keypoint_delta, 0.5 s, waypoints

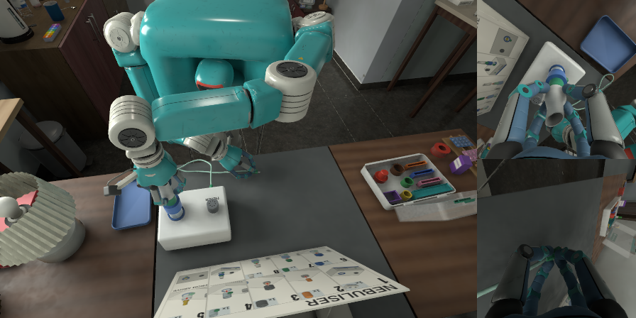R 46 657 456, 75 67 -5, 43 -53 -73, 7, tips 0 -15 122, 6 0 122, 0 5 122, -15 0 122. L -167 488 279, 2 100 -1, -100 2 -3, 29, tips 0 21 123, 23 0 124, 0 -22 124, -21 0 123. Base. Camera 696, 0 80 61, 100 0 0

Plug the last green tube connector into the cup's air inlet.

R452442507494497440478504447t500506497i487500492m500488493r510500495 L500500501519499500480500499t500476485i464500474m500535474r533500476 B500500500
